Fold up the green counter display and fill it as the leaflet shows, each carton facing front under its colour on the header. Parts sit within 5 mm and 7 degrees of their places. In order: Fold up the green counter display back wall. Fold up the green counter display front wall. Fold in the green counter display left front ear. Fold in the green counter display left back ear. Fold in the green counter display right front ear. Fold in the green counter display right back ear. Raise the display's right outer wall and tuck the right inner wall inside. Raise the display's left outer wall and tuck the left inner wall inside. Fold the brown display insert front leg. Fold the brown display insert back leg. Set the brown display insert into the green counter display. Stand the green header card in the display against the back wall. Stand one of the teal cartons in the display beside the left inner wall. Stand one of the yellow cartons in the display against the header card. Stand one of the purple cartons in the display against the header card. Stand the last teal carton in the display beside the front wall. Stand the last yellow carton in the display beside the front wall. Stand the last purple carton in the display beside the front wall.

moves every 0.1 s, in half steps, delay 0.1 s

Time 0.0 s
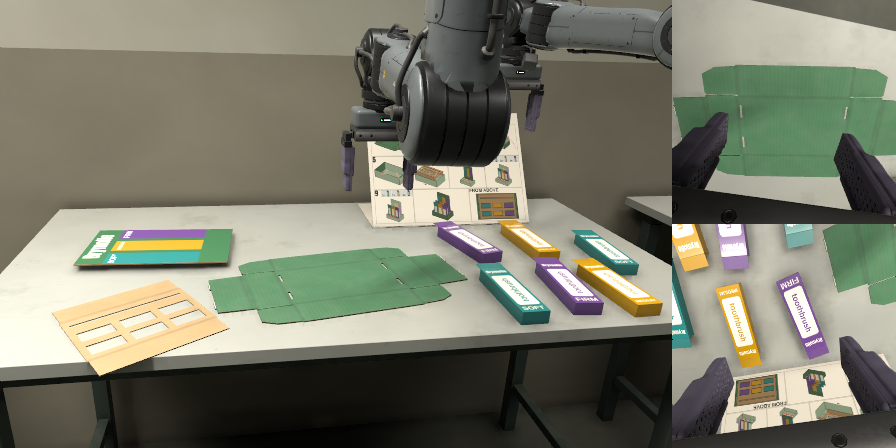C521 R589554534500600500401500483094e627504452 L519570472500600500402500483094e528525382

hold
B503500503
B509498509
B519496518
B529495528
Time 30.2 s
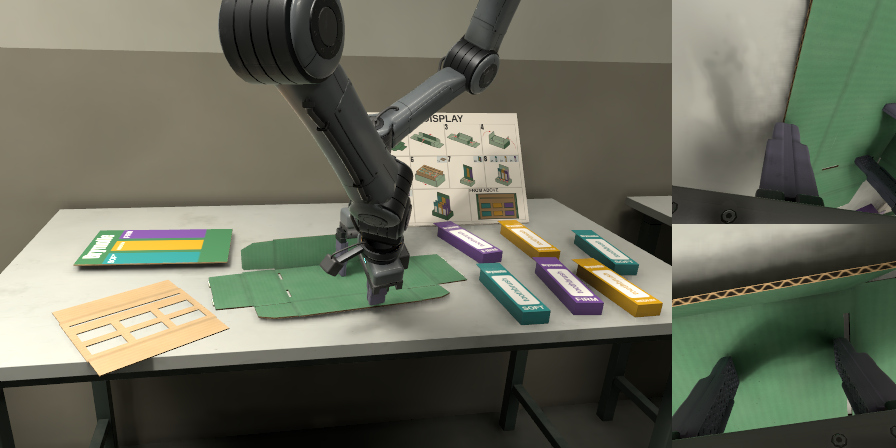C521 R516624505500600501595500532084e571524554 L520618464502590544472459587000e487507384

R500514500 L486476540492496509500
L489482529489494512500
L489486525492492515500
L491488524497492516500
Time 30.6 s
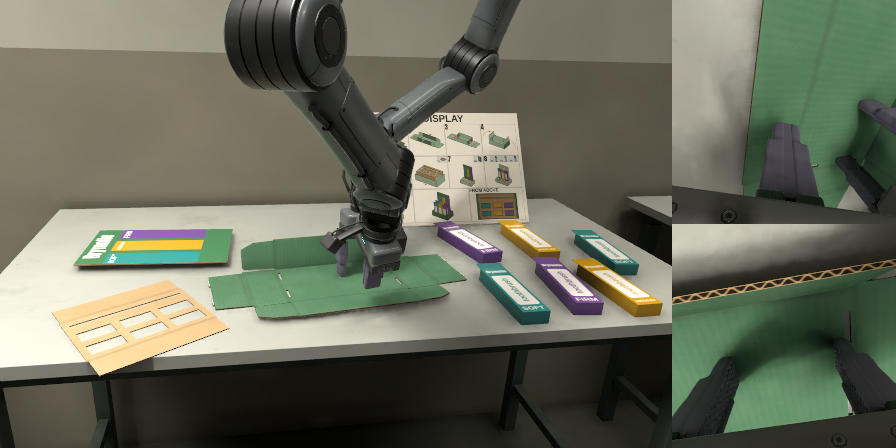C521 R516624505500600501595500532084e571524554 L518613472495592539471461588000e490510387

L490492528504496511500
L485498537511498507500
L482506542519500506500
L486512540524500509500
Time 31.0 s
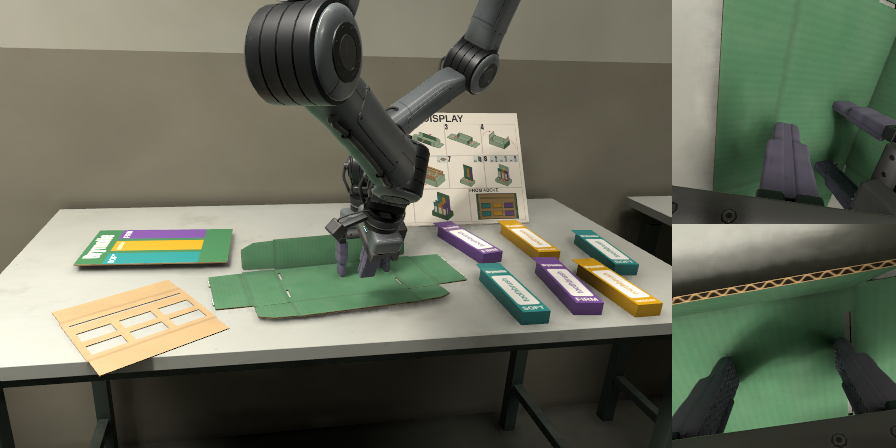C521 R516624505500600501595500532084e571524554 L515612480486589543472455585000e492513390

L489518537520500508500
L488522534515500506500
L489524525511500503500
L495522510509500501500
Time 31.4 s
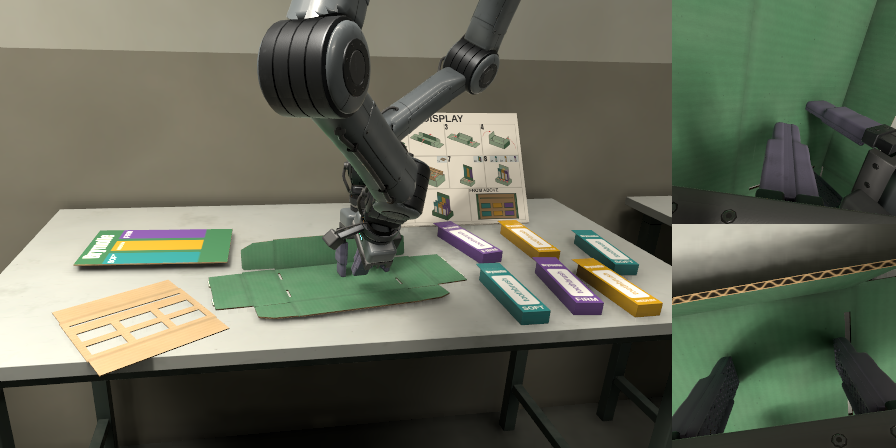C521 R516624505500600501595500532084e571524554 L513617488482582555475442578000e495517395

L497516503505500503500
L498510501
L500504500
L501498496
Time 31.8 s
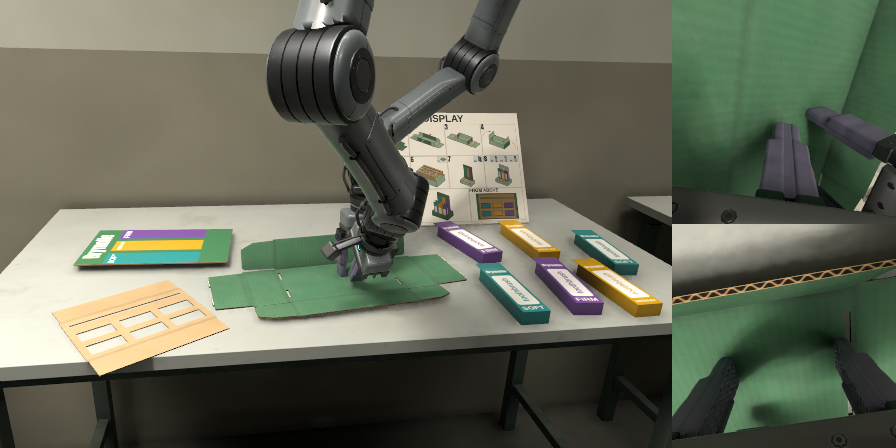C521 R516624505500600501595500532084e571524554 L512620489481580557475440576000e496518397

L504482486492500496500
L506464475484500495500
L509458463475500494500
L510460454469500489500
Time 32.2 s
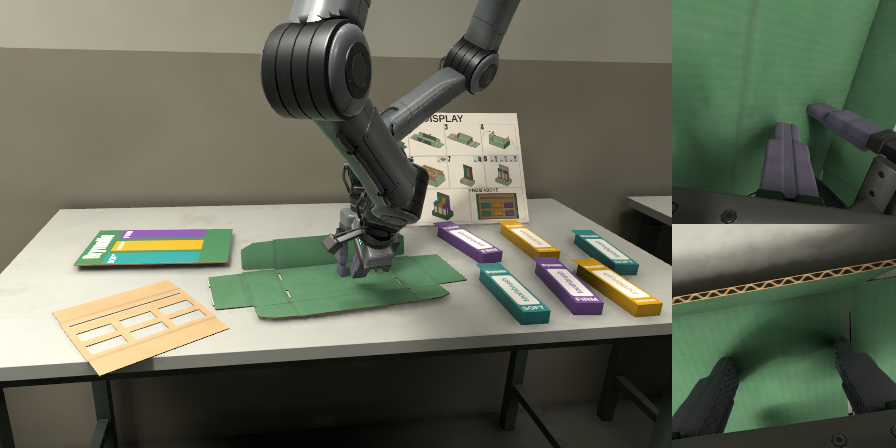C521 R516624505500600501595500532084e571524554 L514615485483585550474447581000e493515392

L491450446466500488500
L463444441467500490500
L438464440479500494500
L422490444492500496500
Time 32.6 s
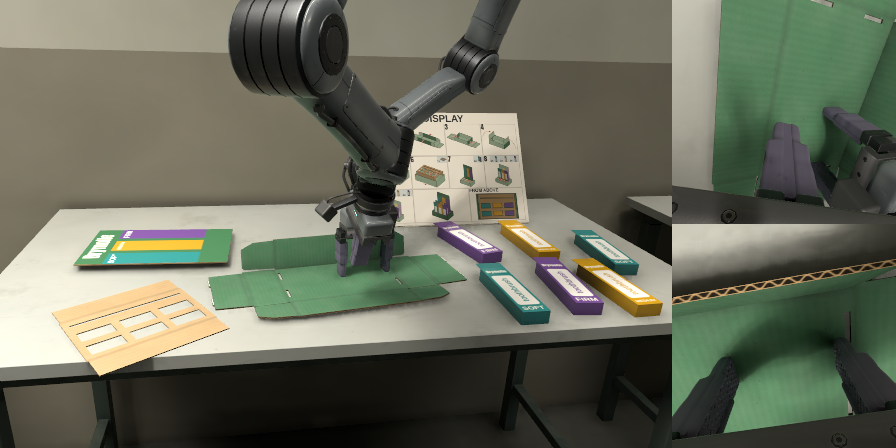C521 R516624505500600501595500532084e571524554 L509604473490595529470469590000e484505384

L416502444
L412502445497500499500
L412502445
L420502451
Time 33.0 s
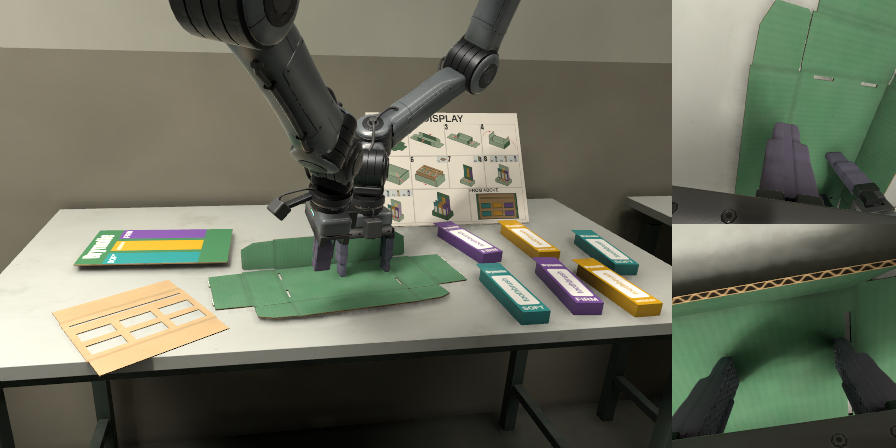C521 R516624505500600501595500532084e571524554 L491604461492596527470472591000e473493378

L451500468
L484500489
hold
hold
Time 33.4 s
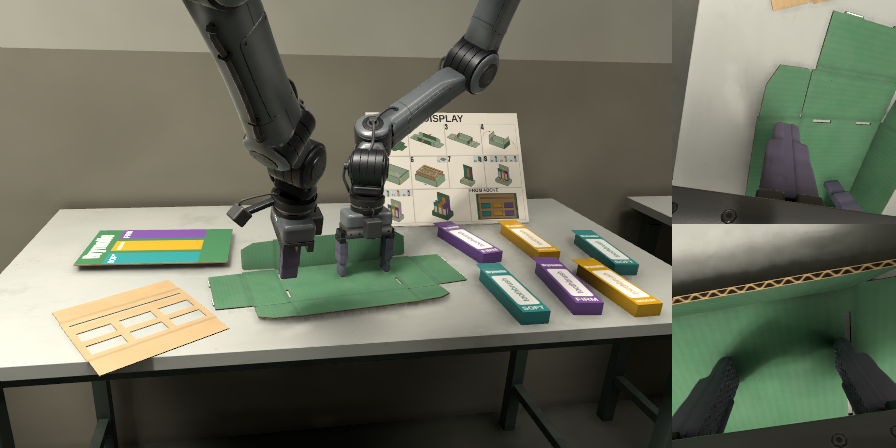C521 R516624505500600501595500532084e571524554 L482604456492596527470472591000e470489377

hold
hold
hold
L498500501
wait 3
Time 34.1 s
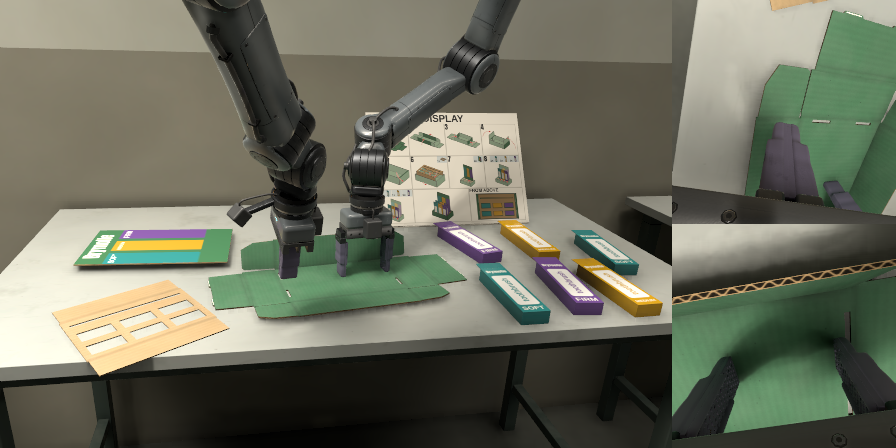C521 R516624505500600501595500532084e571524554 L482604456492596527470472591000e470489377

L537510503493500498500
L575522504486500496500
L591526508485500494500
L589524506484502495500
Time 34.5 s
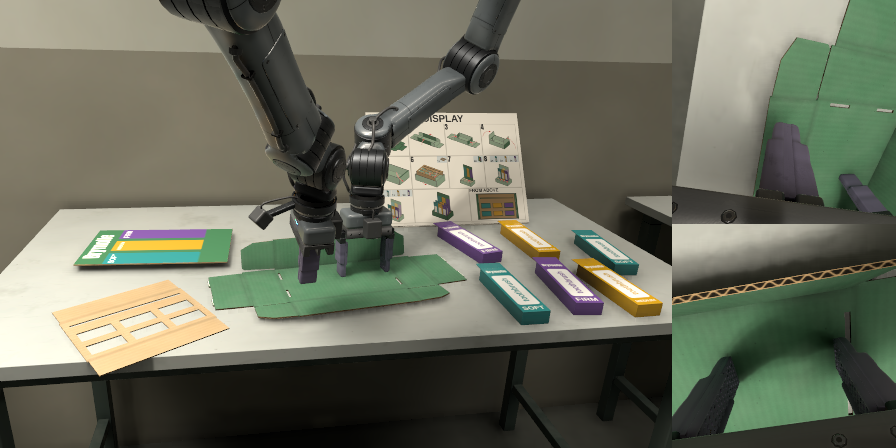C521 R516624505500600501595500532084e571524554 L495608457494598519469480593000e476497380

L589522506484502495500
L589524508486500496500
L587524507486500496500
L580526507485500494500
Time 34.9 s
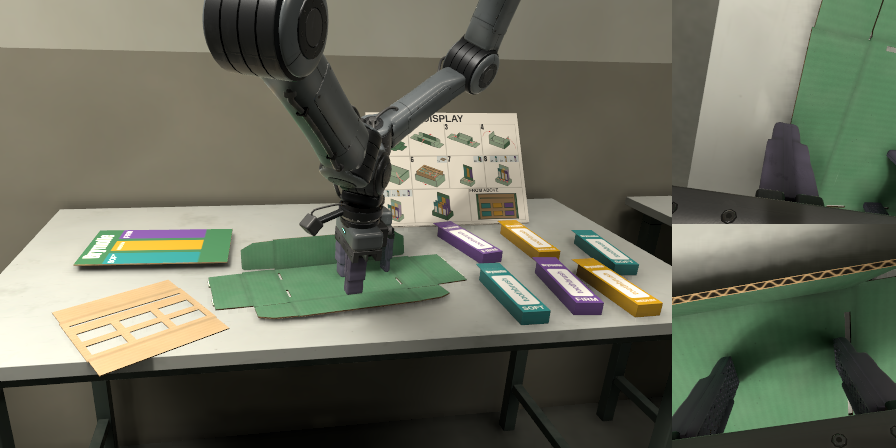C521 R516624505500600501595500532084e571524554 L515613459498600508470492595000e486508386

L547542508486500496500
L513554508489500497500
L497538505
hold
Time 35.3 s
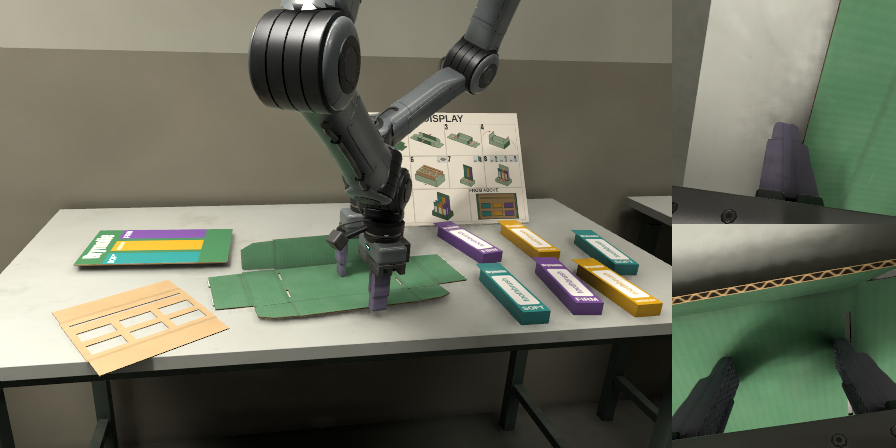C521 R516624505500600501595500532084e571524554 L521622461500600500470500595000e493515392

hold
hold
L497508503504500501500
R498514501 L496516508507500502500
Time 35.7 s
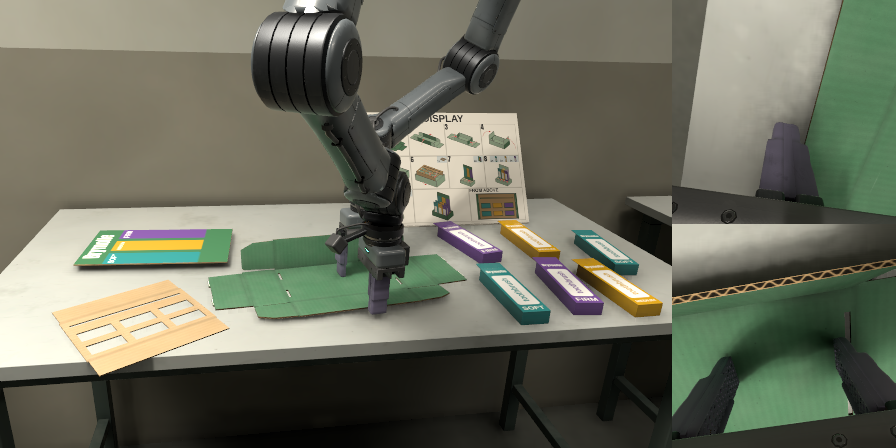C521 R516624505500600501595500532084e571524554 L521623461500600501470499595000e492515393

L496514512501500502500
L494506513496500499500
L493504517497500499500
L491504518502500499500
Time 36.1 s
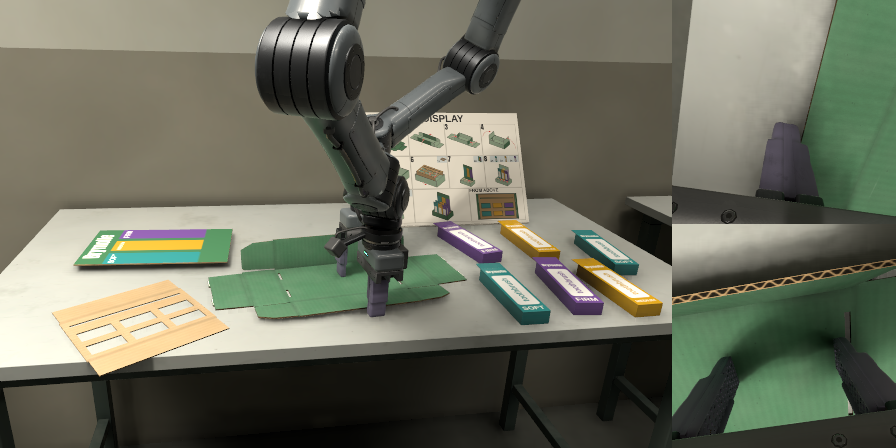C521 R516624505500600501595500532084e571524554 L520625462500600500470500595000e494516395

L491502518515500495500
L492498515528500489500
L493498517535502486500
L493498517538502487500
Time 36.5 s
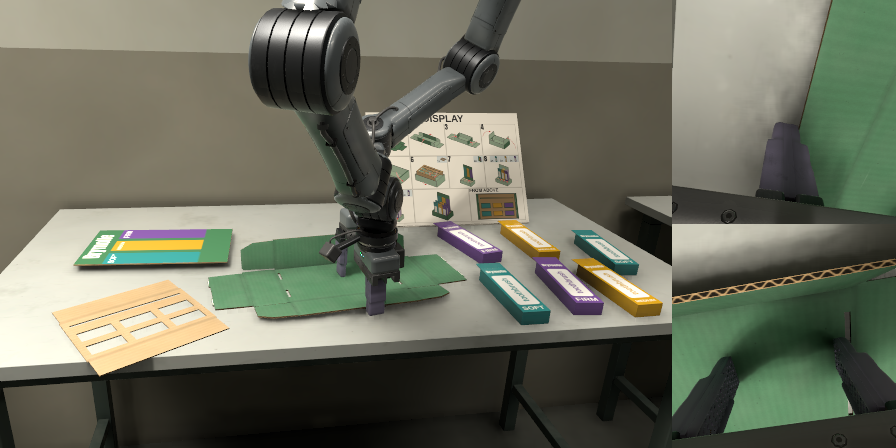C521 R516624505500600501595500532084e571524554 L520624463508599514470488595000e491512390

L492496520538502494500
L492494521539502502500
L491492524535500511500
R501514502 L491484524531498517500
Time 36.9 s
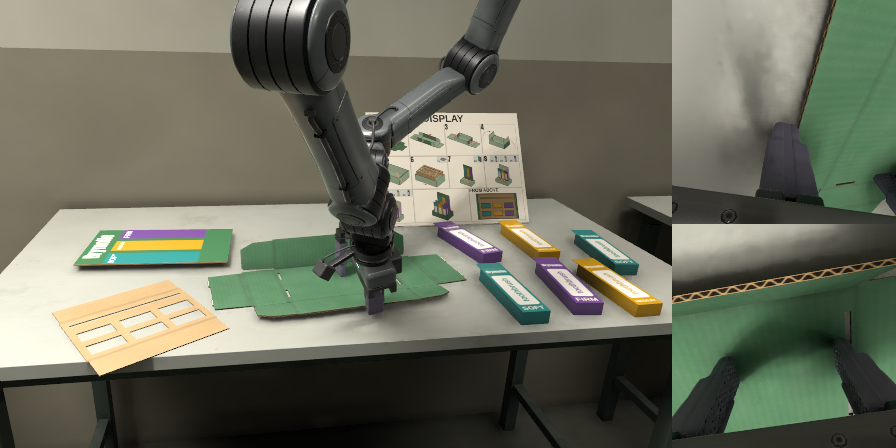C521 R516624505500600501595500532084e571524554 L519623465508592539472465589000e490508385

L494476519518498511500
L494472521
L492470526501498502500
L490470533495496504500
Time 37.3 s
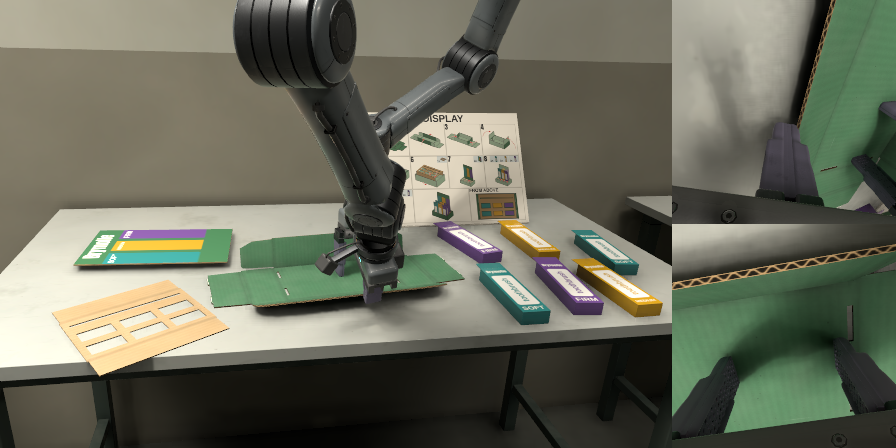C521 R515624505500600501595500532084e571524554 L518618467503590544473458587000e490507383

L487474538492494509500
L487480542492492513500
L488484540494492515500
L489488537499492517500
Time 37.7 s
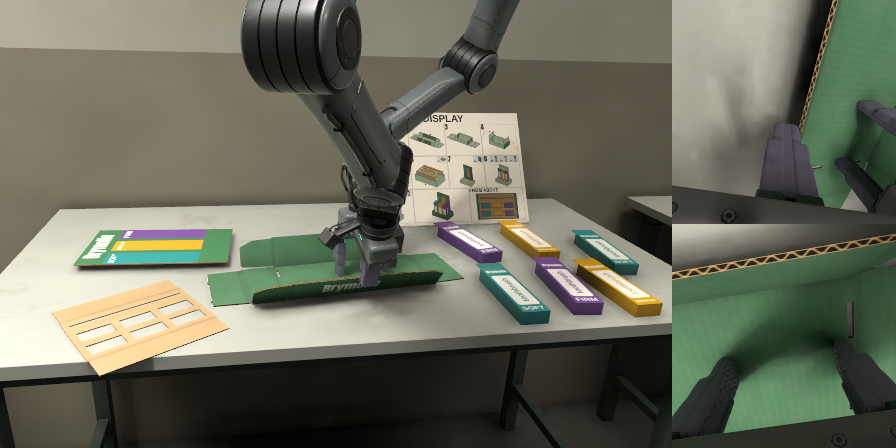C521 R515624505500600501595500532084e571524554 L517613473494593537472463588000e493510385

L488494540506494513500
L486498547513498506500
L483506550521500506500
L484514547524500509500
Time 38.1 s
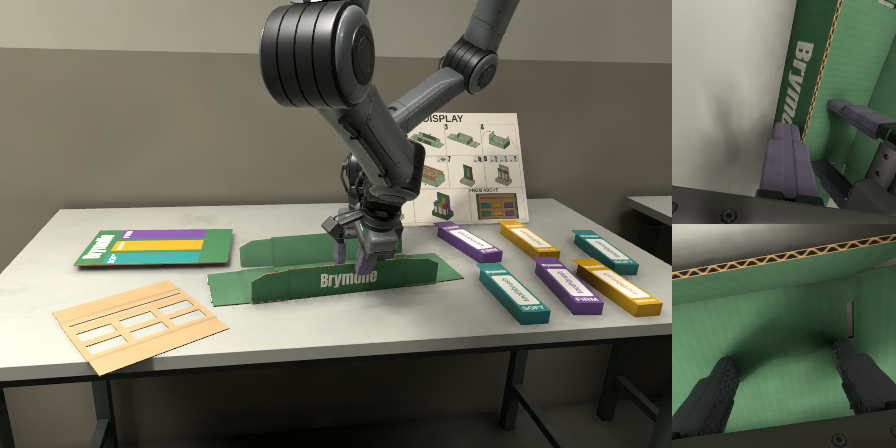C521 R515624505500600501595500532084e571524554 L514612482487588545473453584000e496513389

L484522541521498508500
L487526538516500505500
L490526527512500504500
L494524513508500504500
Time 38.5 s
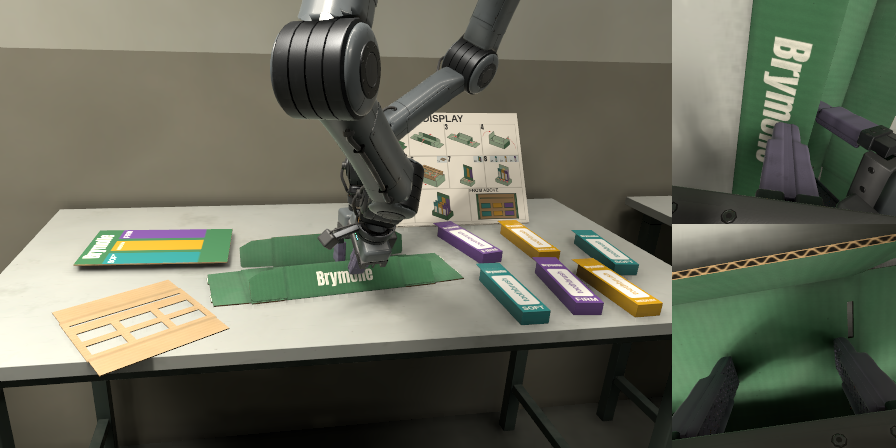C521 R515624505500600501595500532084e571524554 L512617490483581556476441577000e498517394

L496520506
L497522505500500500500
hold
L498516501
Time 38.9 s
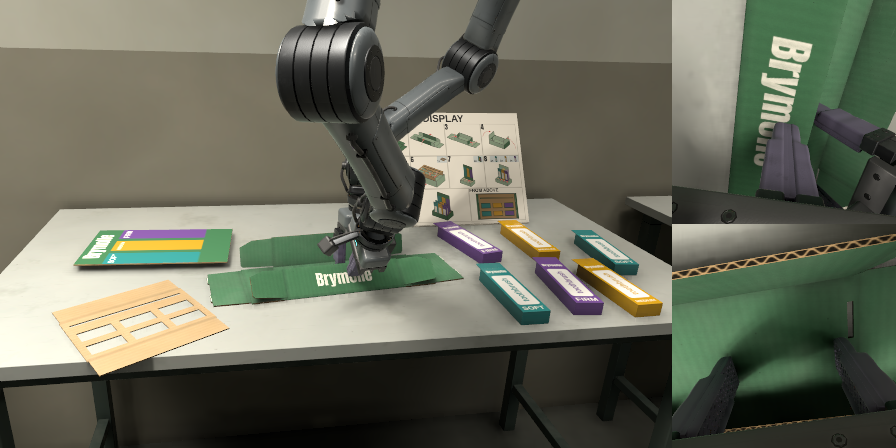C521 R515624505500600501595500532084e571524554 L511618490482579559476439575000e499517395

L503498489489500497500
L506480475481500494500e480488485
L510468461474500492500
L510462453467500490500
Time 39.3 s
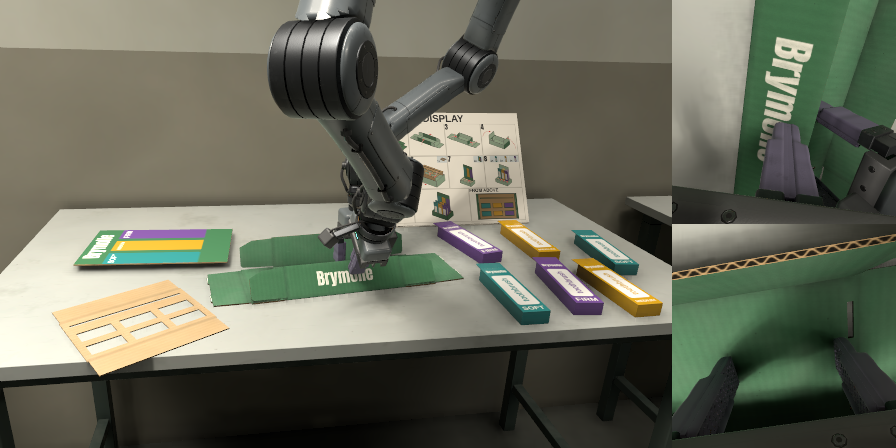C521 R515624505500600501595500532084e571524554 L513614486485586549474449582000e496515391

L491450446465500489500
L465442440467500490500
L440460440479500492500
L422488444491500497500
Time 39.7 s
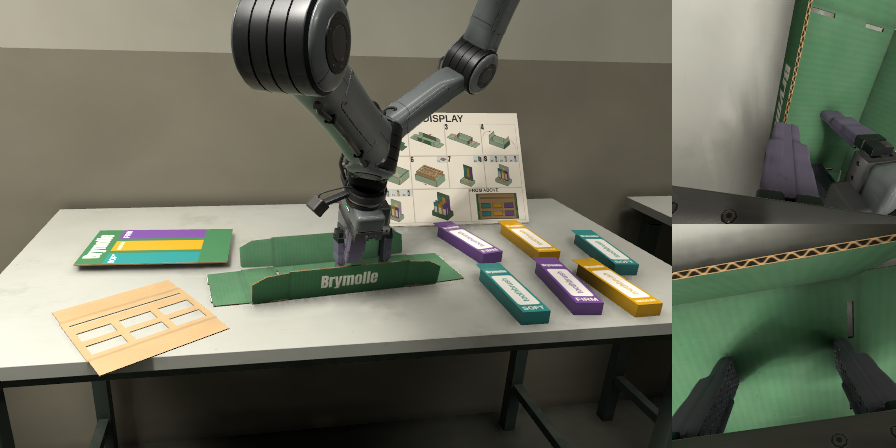C521 R515624505500600501595500532084e571524554 L506604474491595529471470591000e486506384

L414502444
L416502444497500499500
L416502444
L420502451
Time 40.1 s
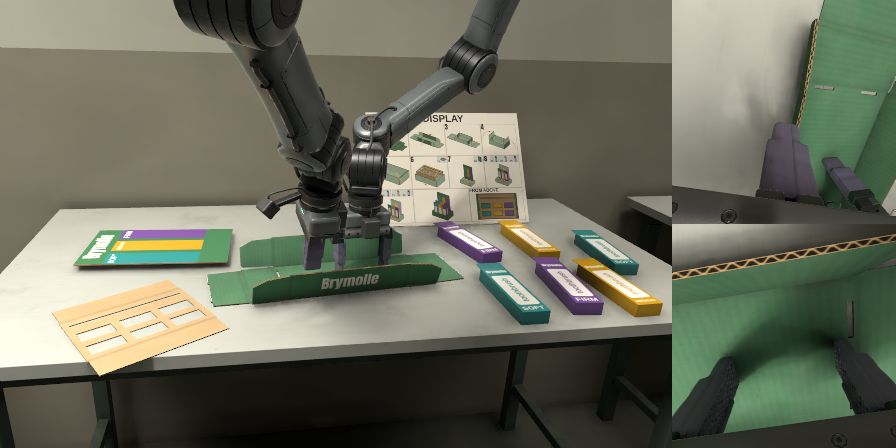C521 R515624505500600501595500532084e571524554 L487604462492596527471472592000e476494378

L452500470
L485500488
hold
hold
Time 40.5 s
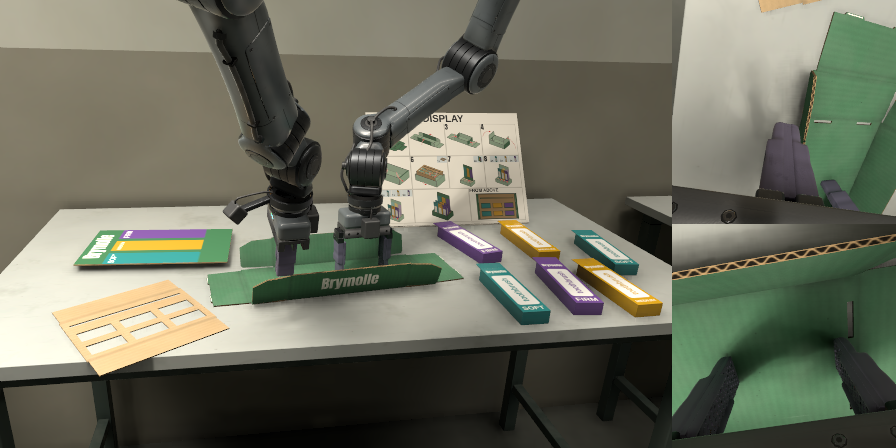C521 R515624505500600501595500532084e571524554 L481604458492596527471472592000e473491377

hold
hold
L502502499
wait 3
L497542499
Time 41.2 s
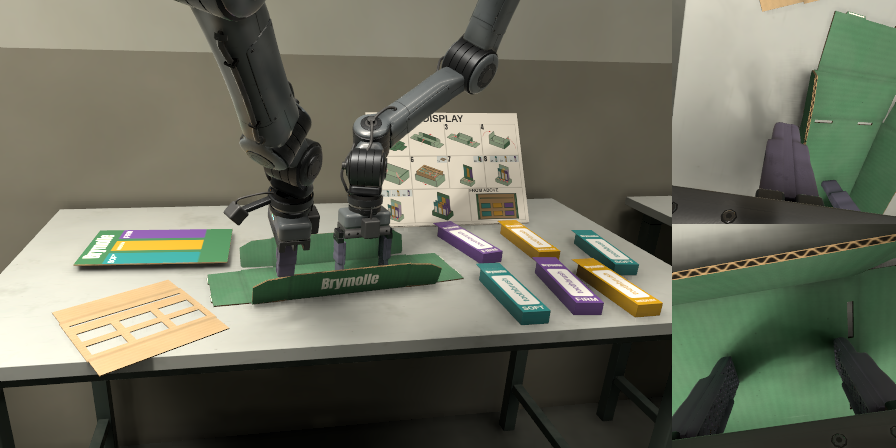C521 R515624505500600501595500532084e571524554 L481604458492596527471472592000e473491377

L493580498500502500500
L485578507
L472558516
L465534528
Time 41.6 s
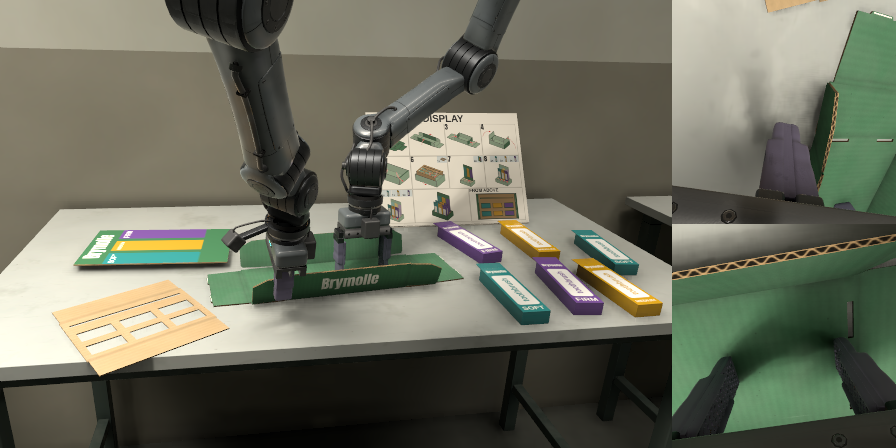C521 R515624505500600501595500532084e571524554 L478618459492596527472472592000e477501383

L464512537
L467500540
L476498542497500499500
L482496542493500498500
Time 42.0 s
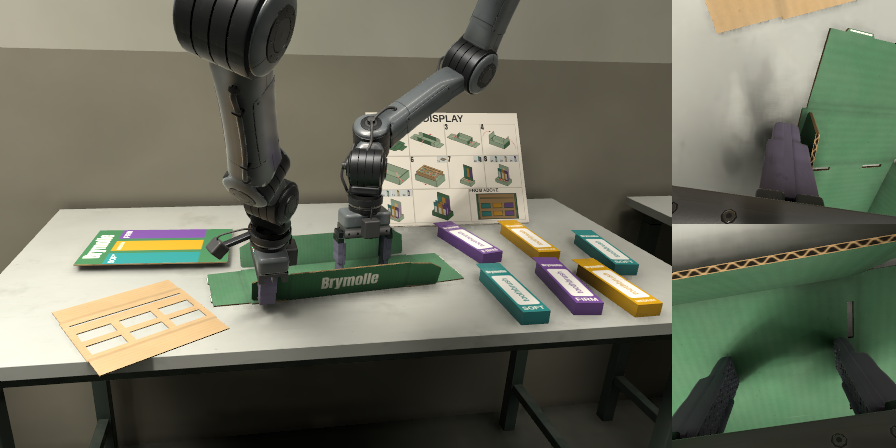C521 R515624505500600501595500532084e571524554 L471621467492596527472472592000e475505389

L489494544489500497500
L502492546482498496500
L516492547476500491500
L528494546472500490500
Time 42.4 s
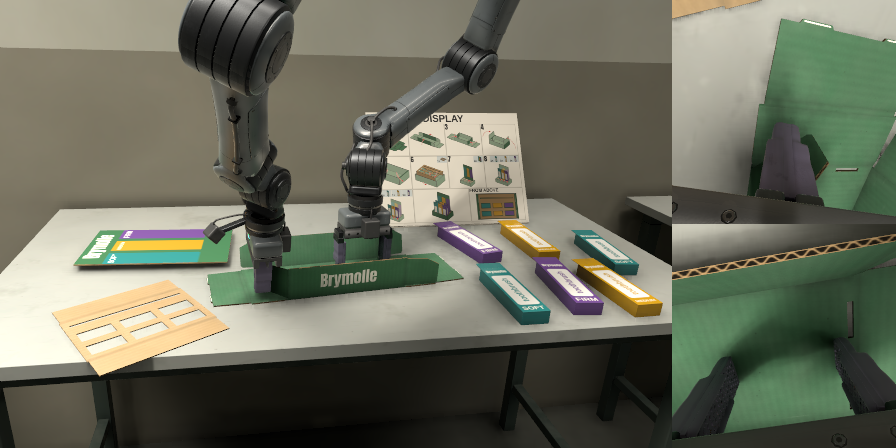C521 R515624505500600501595500532084e571524554 L470620477495599516471483594000e475512400

L539496540472500492500
L547502528482500496500
L549508515
L554510499497500499500
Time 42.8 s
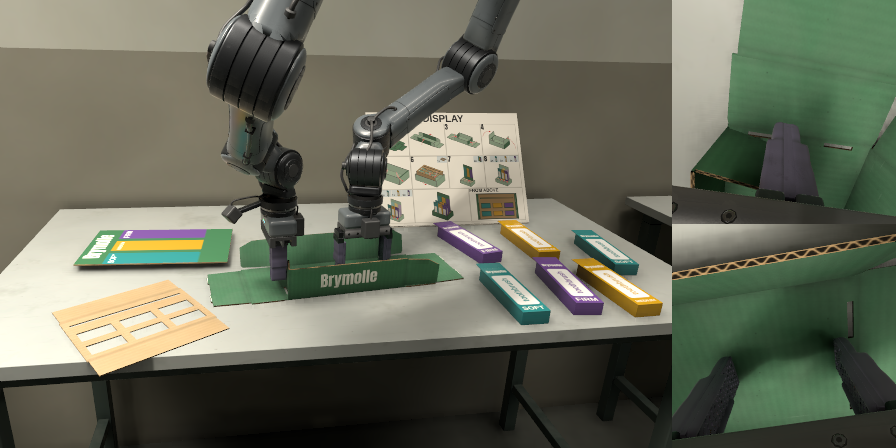C521 R515624505500600501595500532084e571524554 L478620485500600501471499596000e479519411

L557510487
L553510474
L542508467
L522504478
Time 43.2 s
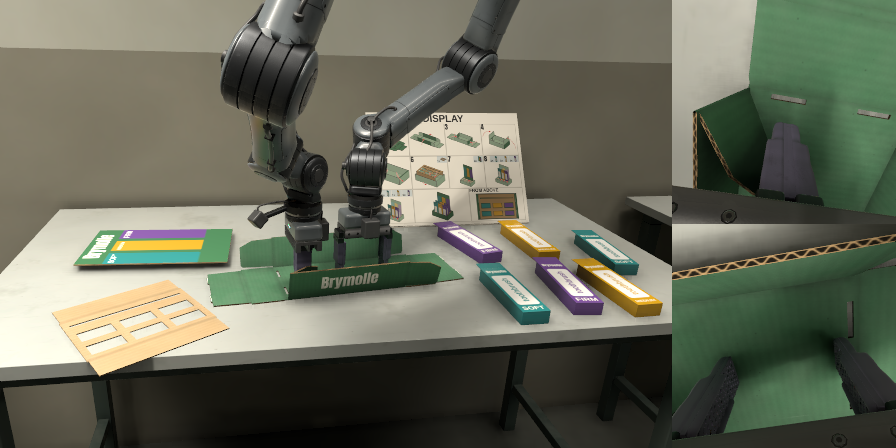C521 R515624505500600501595500532084e571524554 L489622481500600500470500596000e481519408

L503502495
L473502520
L446504535
L434506524
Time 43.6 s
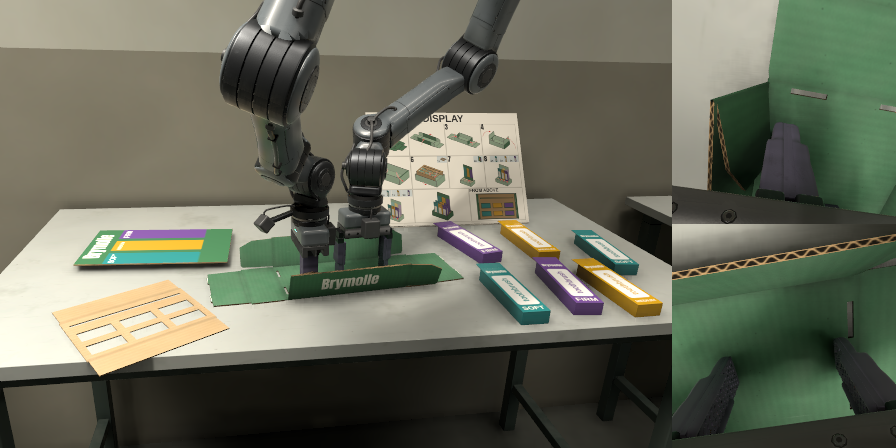C521 R515624505500600501595500532084e571524554 L487623483500600500471500596000e480519411

L439506501502500499500
L446502482507500502500
L456490475512500504500
L472464480512500504500
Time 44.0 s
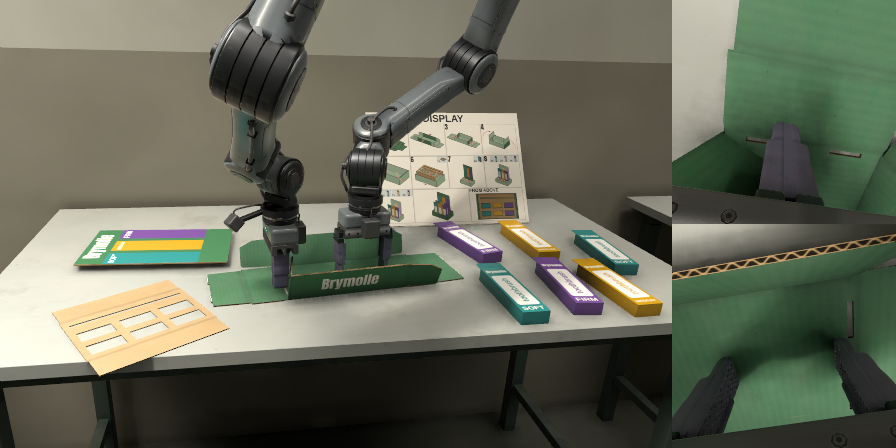C521 R515624505500600501595500532084e571524554 L473623483499600504471496595000e476516408

L488438489
L497426499500500500500
L503432508495500497500
L495460535488500496500
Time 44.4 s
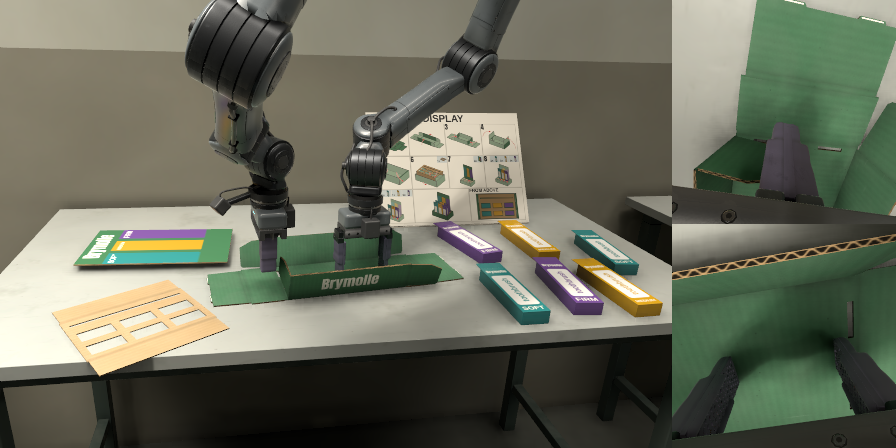C521 R515624505500600501595500532084e571524554 L471610481498600507471492595000e473513403

L484486566481500494500
L481494582477500493500
L480494580477500495500
L483494571479500494500
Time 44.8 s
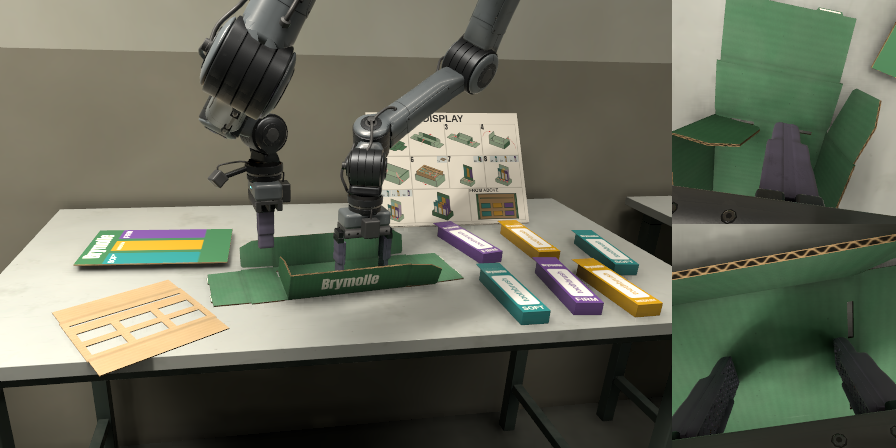C521 R515624505500600501595500532084e571524554 L467606495502600494471506595000e473520430

L487496563481500494500
L490496565484502495500e457464624
L485496570481502494500e447438640
L476492561482500496500e471440630
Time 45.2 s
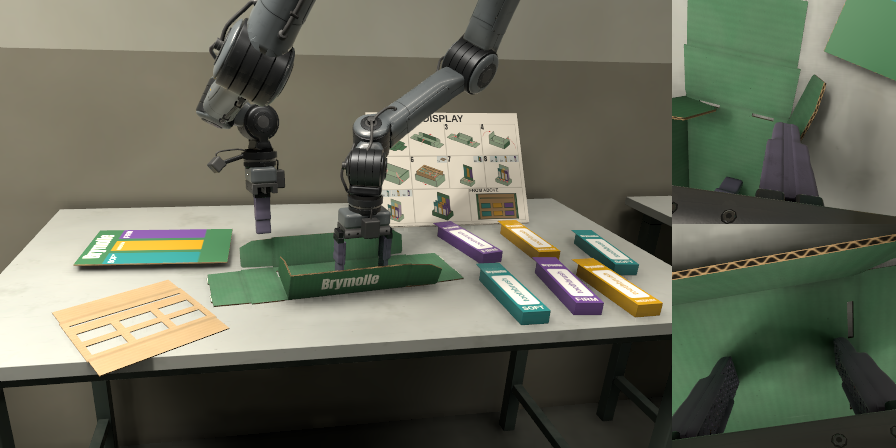C521 R515624505500600501595500532084e571524554 L465605510506598480472521594000e466513459

L490494533e493466574
hold
L501502496
hold
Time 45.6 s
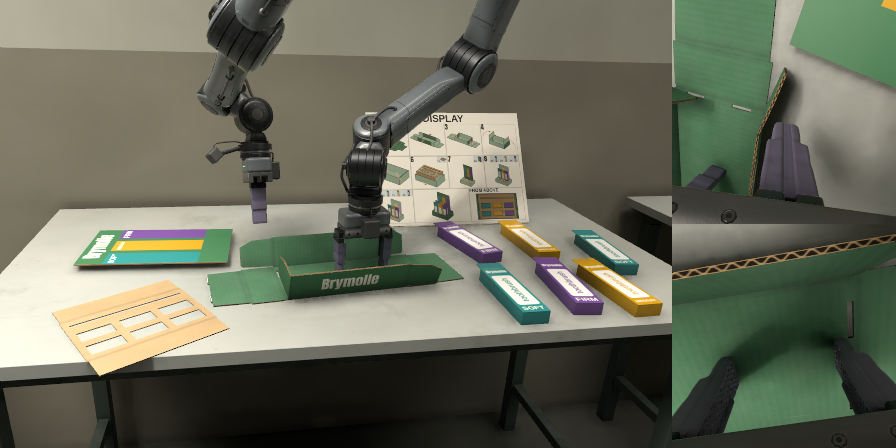C521 R515624505500600501595500532084e571524554 L462604516508596474472527592000e465509468

L498516501
L496556508
L494580506
L488572489
